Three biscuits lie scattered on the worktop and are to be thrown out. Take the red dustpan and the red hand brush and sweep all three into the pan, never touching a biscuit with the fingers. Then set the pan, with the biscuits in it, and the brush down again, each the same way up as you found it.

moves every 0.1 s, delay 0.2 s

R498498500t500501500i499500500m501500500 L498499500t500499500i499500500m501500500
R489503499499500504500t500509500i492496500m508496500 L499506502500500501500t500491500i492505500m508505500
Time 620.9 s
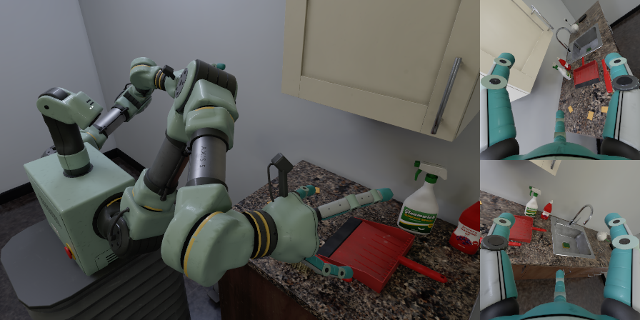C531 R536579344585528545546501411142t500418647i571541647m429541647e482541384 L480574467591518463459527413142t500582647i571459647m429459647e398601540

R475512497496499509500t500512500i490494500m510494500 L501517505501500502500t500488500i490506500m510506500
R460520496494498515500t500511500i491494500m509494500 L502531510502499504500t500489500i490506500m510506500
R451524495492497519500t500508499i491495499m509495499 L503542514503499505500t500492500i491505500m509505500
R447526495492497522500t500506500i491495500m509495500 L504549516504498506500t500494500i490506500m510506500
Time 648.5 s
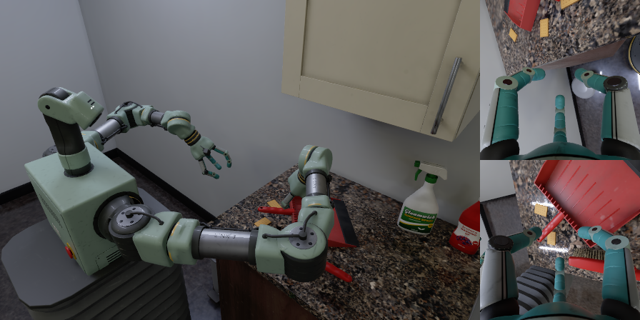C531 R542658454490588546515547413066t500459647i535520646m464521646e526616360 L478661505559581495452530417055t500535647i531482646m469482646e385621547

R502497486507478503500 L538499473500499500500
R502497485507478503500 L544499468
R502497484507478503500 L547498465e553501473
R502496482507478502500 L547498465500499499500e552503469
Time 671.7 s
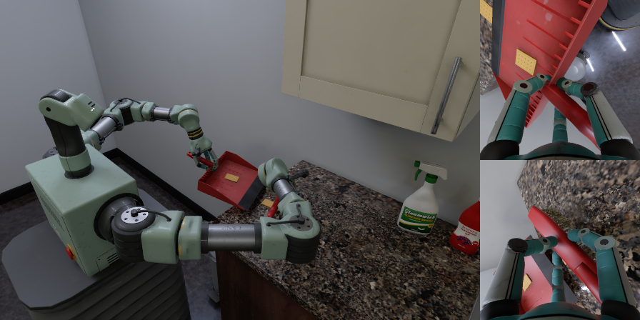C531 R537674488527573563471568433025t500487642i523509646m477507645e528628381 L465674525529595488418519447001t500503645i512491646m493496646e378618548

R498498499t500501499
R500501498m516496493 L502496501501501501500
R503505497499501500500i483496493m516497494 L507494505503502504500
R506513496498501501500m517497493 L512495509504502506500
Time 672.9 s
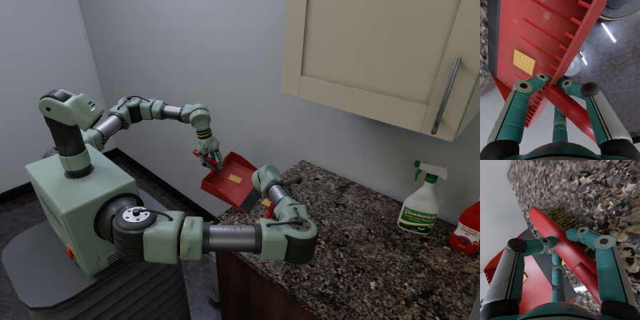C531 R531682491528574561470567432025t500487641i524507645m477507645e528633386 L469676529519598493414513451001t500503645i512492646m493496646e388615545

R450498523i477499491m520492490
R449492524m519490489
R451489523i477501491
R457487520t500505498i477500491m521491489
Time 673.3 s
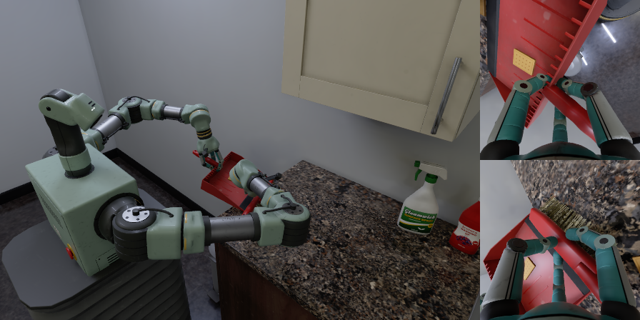C531 R513683500530575559468566432024t500487641i524505644m477508646e525632404 L469676529519598492414513451001t500503645i512492645m493496646e388615545

R464486517
R476479510i476500491m522491488
R489470503
R509468493 L498497499501500499500
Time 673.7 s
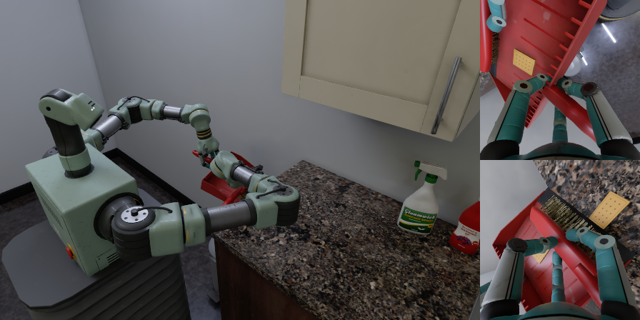C531 R500679507530575559467566432024t500487641i523506644m477507646e522630414 L469677529519598492414513451001t500503645i512492645m493496646e388615545

R530475483t500501499i479495491m522496490 L497495500500500497500
R546486473t500499500i483493492m522499491 L495494500499499495500
R552494468t500498501i485492493m521501492 L494494498498499494500
R547498466500498500500m521502493e511503449 L490494487498498495500
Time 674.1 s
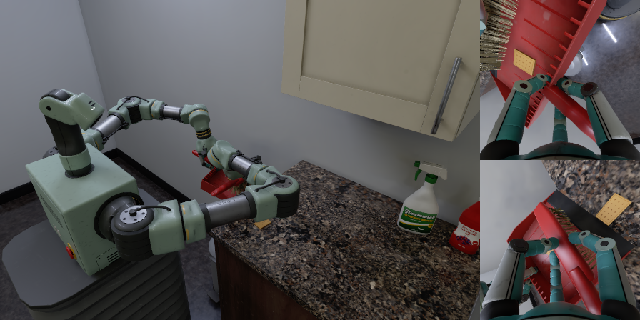C531 R501669506529576558467565432023t500490640i520513645m475503645e523624413 L469676530520598492414514451001t500503645i512492646m493496646e387615546

R536501463500495500500i482493492m522501492e508503449 L484495469498495497500
R526503460500492500500t500501500 L478496453498493498500
R518504459500491500500m520499492 L476496444499491498500
R516505459500491500500t500500501 L475496441499491498500
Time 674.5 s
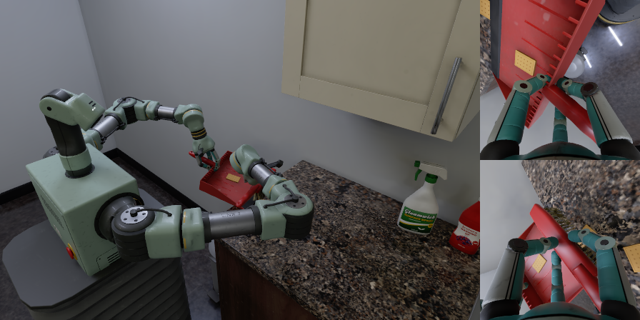C531 R519669495528576559468565431024t500488641i523510646m477506645e528625394 L466675526525596491416517448001t500503645i512491646m493497646e382617547

R515505460500491500500i482495492m519499492 L476496441499490499500
R515506460500490500500t500498501i483496493m518500493 L476497441499490499500
R515506461500490500500m518501494 L477497441499490499500
R513506464500491500500t500497501i485497494m516501494 L478497446499491499500
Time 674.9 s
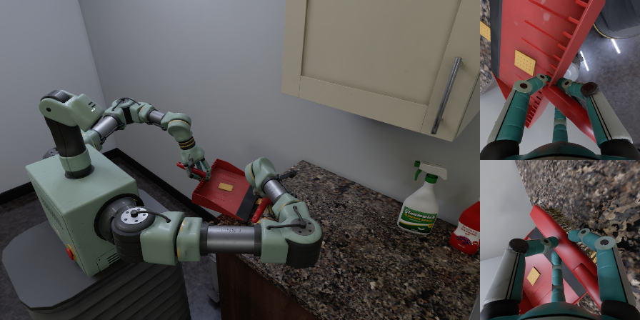C531 R525671480521576562476565428024t500489641i523510646m477506645e528627375 L458674505528596493423518439001t500503645i512491646m493497646e382617547

R511504469500493500500i485495494m514498495 L479497454499493499500
R507501479500495500500t500499500i484494493 L483498468499495499500
R503500489t500502499i482493492m517495493 L489498483i464524462
Rt500504498i480493491m518495492
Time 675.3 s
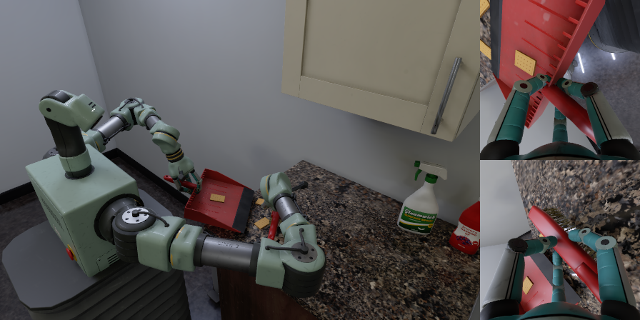C531 R531674467514576564485565426026t500486642i524510646m477508645e526628359 L451674486529596496431518430001t500503645i512491646m493497646e392616544

Rt500504498i479493490m520494491
Rm520495491
Rt500501500i480493491
Ri481494492m519496492
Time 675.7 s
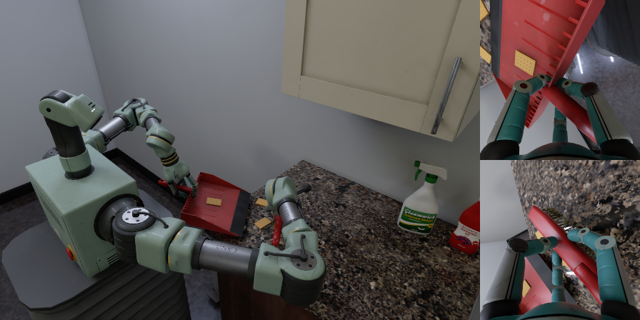C531 R532675465512576564486565426024t500488641i523509645m477507645e525628356 L448674481529596496432518429001t500503645i512491646m493497646e395616543

Rt500499500m519497492
Ri481495492 Lm531522470
R499498500i482496493m517498493
Rm518498493
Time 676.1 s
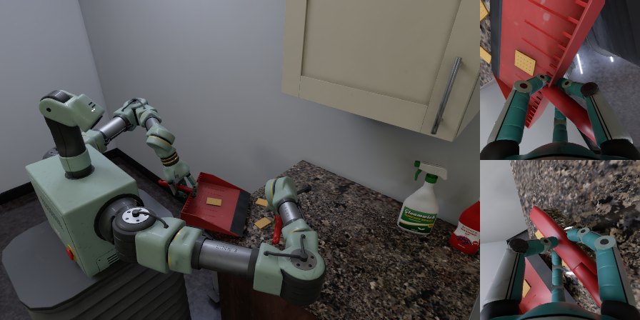C531 R532675465512576564486565426024t500488641i523508645m477506645e525628356 L448674481529596496432518429001t500503645i512491646m493497646e395616543

Rt500502500i479494491m521496491
Rt500503499i478494490m522496490
hold
R499498499t500501500i479495491m521496491 L499498499
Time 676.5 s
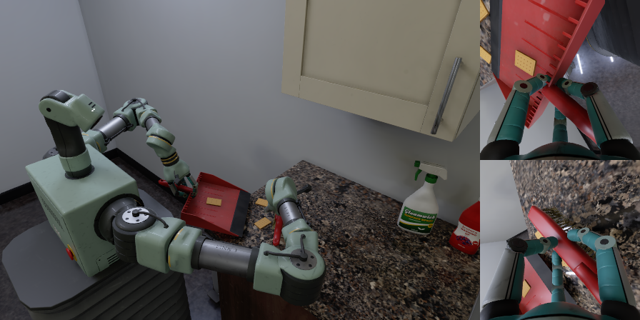C531 R532675465512576564486565425024t500488641i524508645m477507645e525628356 L448674481529596496432518429001t500503645i512491646m493497646e395616543

R504501498500499500500t500499500i480496491m519497492 L500497497501500502500
R510504497500498500500t500499501i481496492m518498493e499499499 L502495495502500505500
R516510495501497500500t500498501i482497493e499501499 L504496494503500507500
R519513495t500499501 L505498493504500508500
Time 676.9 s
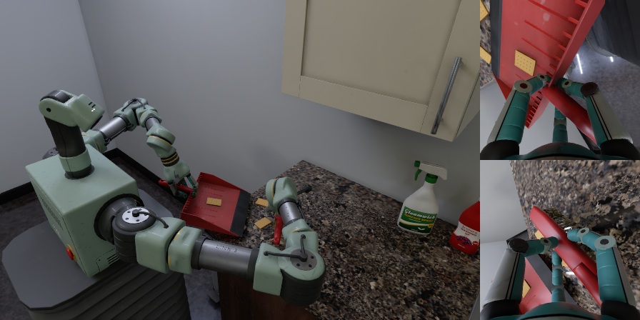C531 R533675465512576564487565425024t500489641i523508645m477507645e525628356 L448674481528596496432517429001t500503645i512491646m493497646e395616543

R513518496i481497492 L502507495
R505514499500499499500m518499493 L500510497
R499509500i482497493 L498509500500501500500
Rm517499494
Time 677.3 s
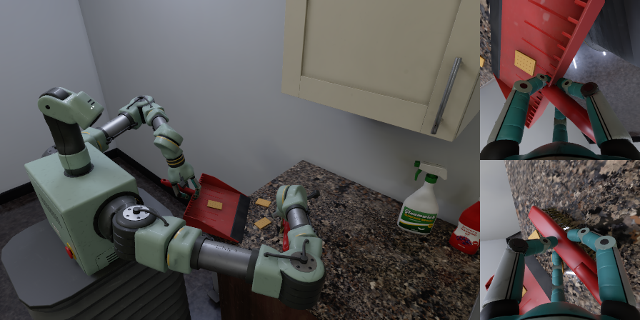C531 R539681463510575565488566426025t500487642i523509645m477507645e524629355 L451674479518598500430513429001t500503645i511491645m493497646e404613539

Rm517500494 Li465524463
hold
Lm532522470
R494503500m518500494
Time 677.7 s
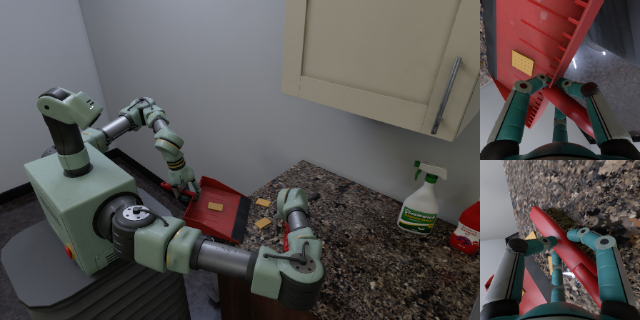C531 R539682463510575565490566426025t500487642i523508645m477506645e524630355 L450677479519598500430513430000t500503645i511492645m493497646e403614539

R474505504i482498493m518500493
R451507509 L498498500501500500500
R434508512t500501499
R429505513t500502499i480500493m519497492
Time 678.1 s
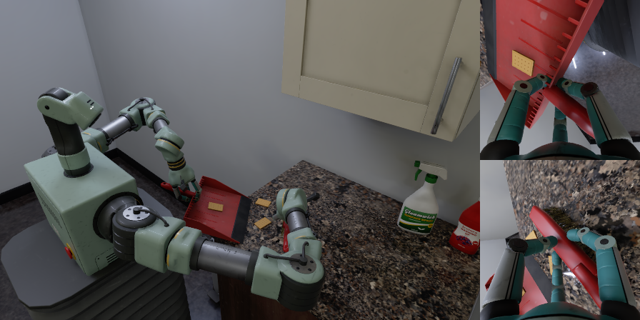C531 R537682463511575566490567426025t500487642i524507645m477506645e524630355 L450677479519598500430513430000t500503645i511492645m493497646e403614539

R428502513t500504498i478502493m519492491 Li465524464
R429500512t500506497i475501491m521488488e506510536 Lm532522469
R430494512t500507497i474501491m522487487 L499499499
R433489511i475502491
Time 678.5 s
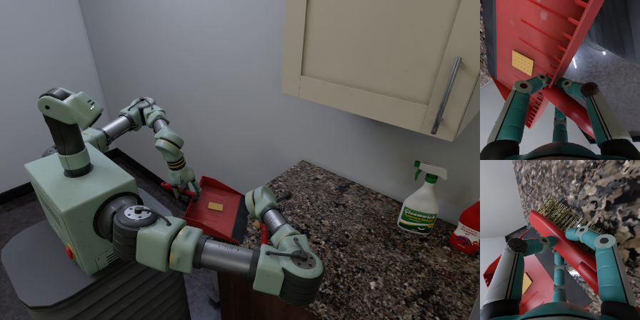C531 R514684468511575565490566426026t500486642i524505644m478511646e525634361 L450677479519598500430513430000t500503645i511492645m493497646e403614539

R442485510t500506497
R453483508t500504498m523491489
R469480505i478501492m522492489 L499498500
R484476503t500503499i478502493
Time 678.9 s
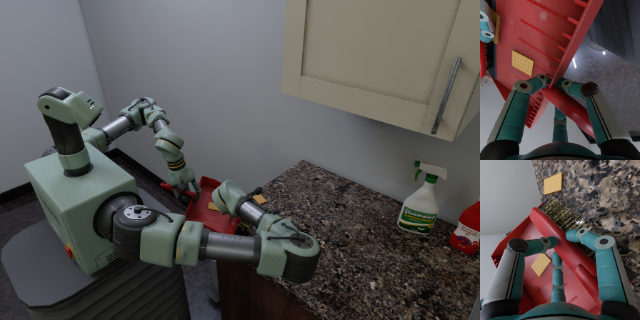C531 R492680472511575565490566426024t500488641i522507644m476508646e527636377 L450677479518598500430513430000t500503645i511492645m493497646e404614539

R503473498t500502499i479501493 L498496500501500499500
R519472495t500499500i480498492m521496490e501479481 L497495500
R536479491t500498501i483494492m521499492e500485462 L496493500500499497500
R546488490t500497502i485492493m520502494e498489455 L495493499500500496500
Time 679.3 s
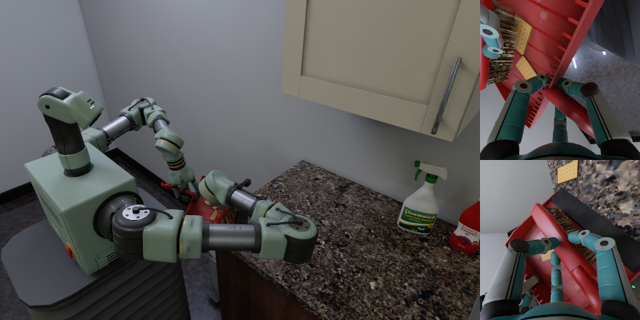C531 R485673473510575565489566425024t500490640i521513646m475504645e528632385 L450676479519598500430513430000t500503645i511492645m493497646e404614539

R547495490i484491492e496496458 L494494500500500494500
R540497492t500499501i483491492m520503494 L495496500500500494500
R525497495t500501499i484491492m516499494 L496497501
Rt500500499
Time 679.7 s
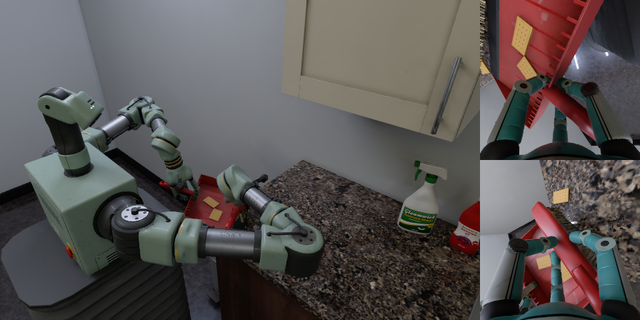C531 R500668470510575565489566425025t500487642i522513646m477505645e528627370 L449675479523597500431516430001t500503645i511492645m493497646e402613540

R501498499i484494493m515498495
Rm515498494 L498498500499500499500
Rt500502499i481494491m518497492
Rt500504499i479492490m520495491
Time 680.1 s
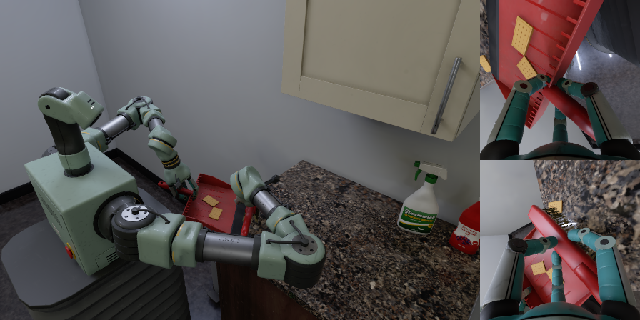C531 R507668469510575565489566425025t500487641i524509646m477506645e527627365 L448675479525597500431518430001t500503645i511491645m493497646e400614541

Rt500504498i478492489m521495490
hold
R498498501t500501499i479494490m520495491
Ri479494491m519496492
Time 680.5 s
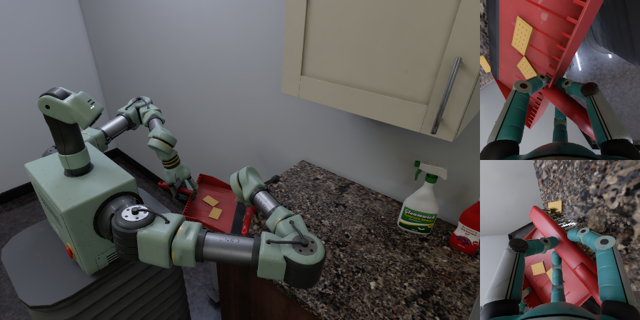C531 R507668469510575565489566425024t500489641i524508645m477506645e527627365 L448675479525597499431518429001t500503645i511491645m493497646e400614541

Rt500500501
Rm520496492
Rt500501500
Ri480495491m519497492
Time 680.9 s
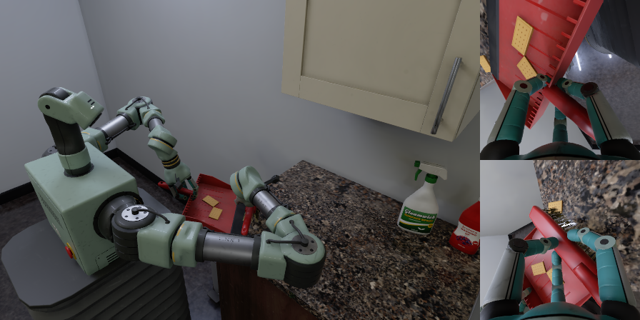C531 R507668469510575565489566425023t500489640i523508645m477506645e527627366 L448675479525597499431518429001t500503645i511491645m493497646e400614541

Rt500499500i481496492m518498493 Li465525465m533521468
R503499505500498500500t500498501i482497493m516499494 L500497498500498499500
R512500514500495500500i483497493 L503497496500493500500
R523502526501491500500 L507495493500488500500
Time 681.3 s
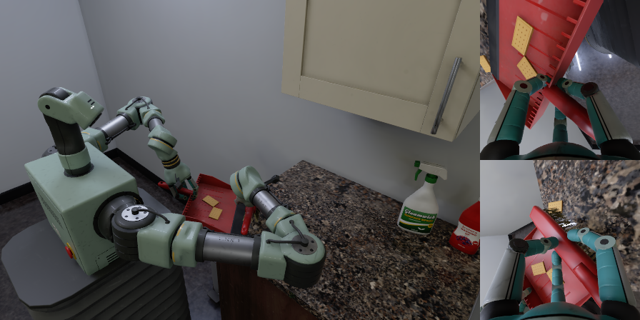C531 R507668469510575565489566425024t500489641i523508645m477506645e527627366 L448675479525597499431518429001t500503645i511492645m493497646e400614541

R532504536501487500500i482497493m517498493 L511495491500483501500
R538505541502484500500 L513494490500480502500
R540505544502483500500 L514494489499478503500
R540505544502483500500i483496493 L513495489499478503500
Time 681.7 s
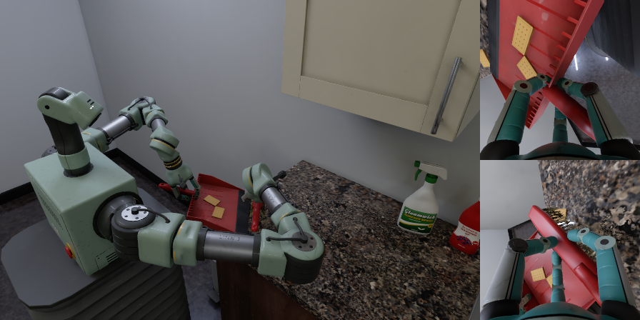C531 R514669477503575566496566425025t500487642i523509645m477506645e527628370 L451674477524597502441517421001t500503645i511492645m493497646e405613538

R539504544502483500500 L512498489499479503500
R538504542502484499500 L510503492500484502500
R536504540502485499500t500500499 L506508496500491502500
R532506536502487499500 L502511499500497502500
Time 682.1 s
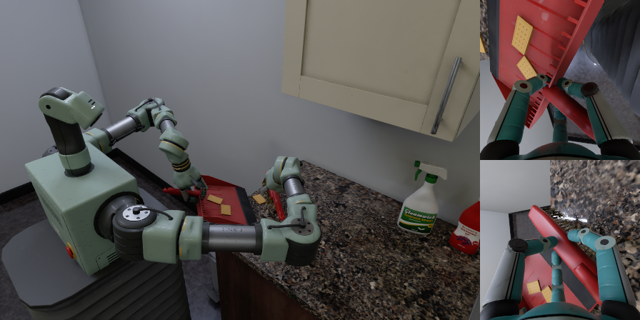C531 R530672495486574566514568428025t500487642i523509645m477506645e528630389 L457673473517598508466513407001t500503645i511492645m493497646e416613531

R522513527501490499500i483495493m516498494 L500507500
R513521517501494499500t500502499i481493491m519496492 Lm533522468
R506524507t500505498i478491489m522494490 Li466524465
R497520500t500506498i476491488m523494489 L498499499
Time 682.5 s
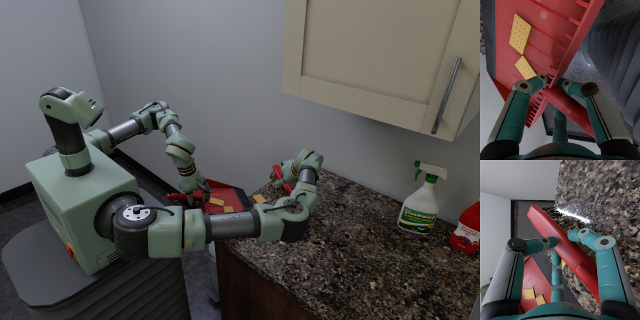C531 R540675507477573565524569431025t500487641i523509645m477506645e525632403 L459676473515599508470512405000t500503645i511492645m493497646e417615530

R477513491
R456508485t500502499i478495490m521496490
R440508480t500501500i478497491m520497492
R434506478i479499492m518496492
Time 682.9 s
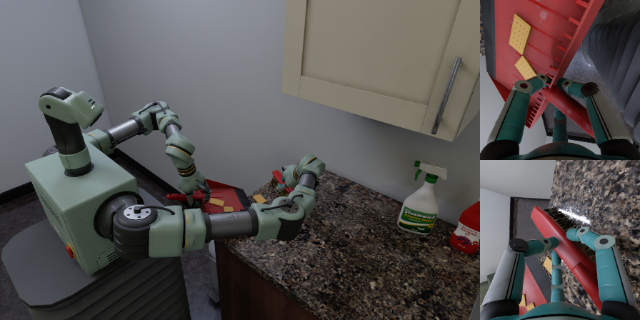C531 R538682507476572565526570433023t500489641i524506645m478505645e525637402 L459677473515599508470512405000t500503645i511492645m493497646e417615530

R432503477t500501500i478501492 Li466524466
R431502477i478502493m517492491
R432496477i478503493m516492491 Lm533522467
R434490478t500500501i478504493
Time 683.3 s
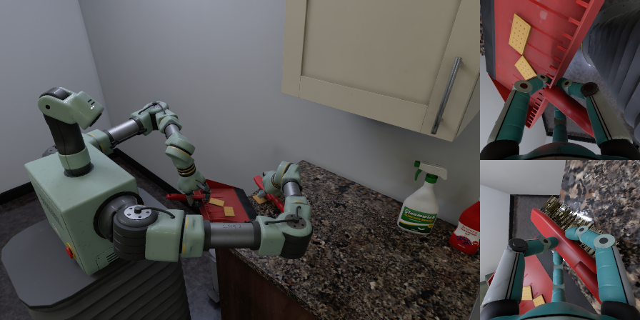C531 R519683501477572566526569433024t500488641i525504645m478508645e526637392 L459677473515599508470512405000t500503645i511492645m493497646e417615530

R443485481m516493492
R452483485i480503494
R468481490i481503494m517495492e502489501
R482478495t500499500i482504495m515495493
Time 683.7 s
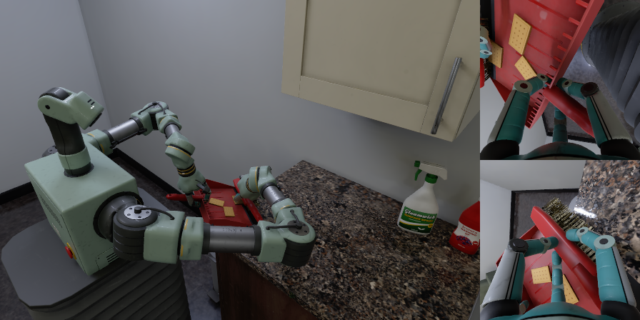C531 R497680493477572565526569433024t500488641i523506645m477506645e527636387 L458677473515599508470512405000t500503645i511492645m493497646e417615530

R501474500i483503495m515497493 L498497500
R516472506t500498501i487496495m516500495 L498495499501500499500
R533478511m516501495 L496493499501500497500
R544487514t500501500i485489492m518500494 L495493498502500496500
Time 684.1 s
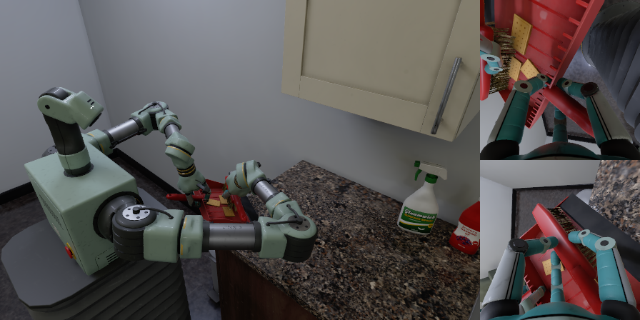C531 R490674491476572565526569432025t500488641i521513646m475504645e528632387 L458677473515599508470512405000t500503645i511492645m493497646e417615530

R546494515 L494494499502500495500
R540496513t500501499 L494495498502500495500
R525497508i484495493m516498494
Rt500499500m515498494 L497497499501500497500
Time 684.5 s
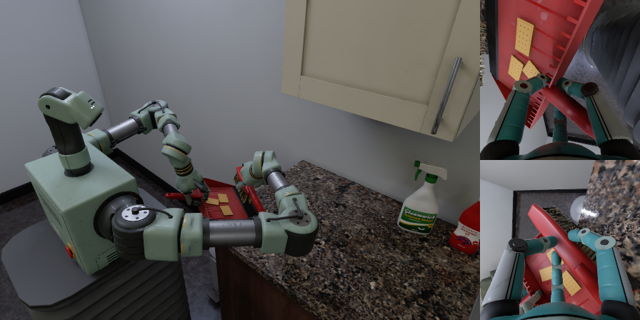C531 R504668496476572564526569432025t500487642i523509646m477506645e528629388 L458675472519598510471515406001t500503645i511492645m493497646e417614530

R501498501i483496493m516498494
Rt500502499i482494492m518497493
R498498500t500503499i481493491m519497492
R500498499i480493491 L499498500
